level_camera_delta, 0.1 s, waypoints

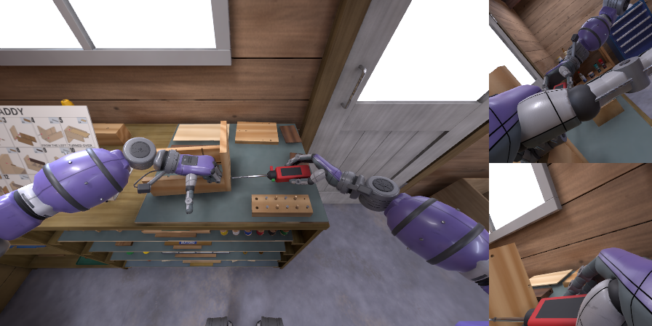R 150 412 319, -88 48 6, -11 -31 94, 36, tips 16 20 124, 21 71 125, 4 71 125, -12 70 122. L -84 428 286, 40 91 5, -91 41 -6, 8, tips 123 -19 41, 20 -42 64, 6 -43 61, -10 -38 59. Base. Head 0 49. Camera 501, 0 75 66, 100 0 0

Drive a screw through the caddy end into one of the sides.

R500500501500500500486t502537487i500479493m501489496r501494499 L501514499498501500498t501500500i500500500m500501507r500500500 B500500500 E499499
